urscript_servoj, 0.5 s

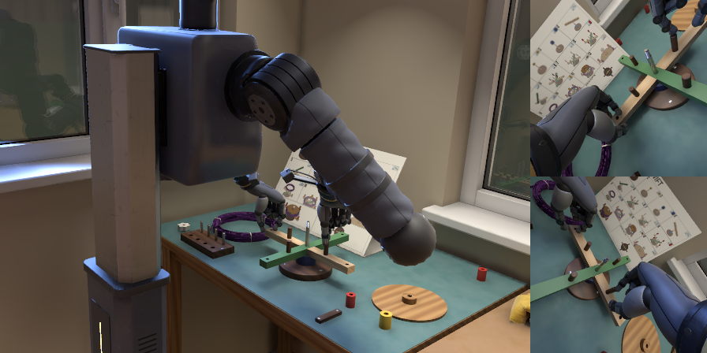R joints 30 36 -66 123 19 -72 40, 397 -47 119, -1 -3 -100, 83 56 -3, 9, tips 15 29 125, 15 64 125, 7 43 71, -10 42 65, -22 39 59. L joints -5 35 -30 125 11 -67 27, 390 157 81, 0 0 -100, -96 29 0, 9, tips 15 -30 124, 15 -64 124, 7 -44 74, -10 -40 66, -22 -39 60. Torso joints 778. Base. Camera -588 -953 658, 63 73 -28, 76 -64 4
servoj([0.5188, 0.6238, -1.1511, 2.1448, 0.3359, -1.2541, 0.6917]) # right
rq_move(231) # right
set_thumb([0.015, 0.029, 0.125]) # right
set_index([0.015, 0.064, 0.125]) # right
set_middle([0.007, 0.043, 0.071]) # right
set_ring([-0.010, 0.042, 0.065]) # right
set_little([-0.022, 0.039, 0.059]) # right
servoj([-0.0907, 0.6057, -0.5295, 2.1800, 0.1845, -1.1616, 0.4794]) # left
rq_move(231) # left
set_thumb([0.015, -0.030, 0.124]) # left
set_index([0.015, -0.064, 0.124]) # left
set_middle([0.007, -0.044, 0.074]) # left
set_ring([-0.010, -0.040, 0.066]) # left
set_little([-0.022, -0.039, 0.060]) # left
set_torso([0.778])
set_base([0.000, 0.000, 0.0000])

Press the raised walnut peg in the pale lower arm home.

servoj([0.5130, 0.6246, -1.1557, 2.1286, 0.3326, -1.2379, 0.6888]) # right
rq_move(229) # right
set_thumb([0.015, 0.029, 0.124]) # right
set_index([0.015, 0.065, 0.125]) # right
set_middle([0.006, 0.043, 0.074]) # right
set_ring([-0.010, 0.040, 0.066]) # right
set_little([-0.021, 0.039, 0.059]) # right
servoj([-0.0883, 0.6036, -0.5310, 2.1726, 0.1852, -1.1597, 0.4779]) # left
rq_move(229) # left
set_thumb([0.015, -0.029, 0.124]) # left
set_index([0.015, -0.064, 0.126]) # left
set_middle([0.006, -0.043, 0.074]) # left
set_little([-0.021, -0.039, 0.059]) # left
set_base([0.000, 0.000, -0.0001])
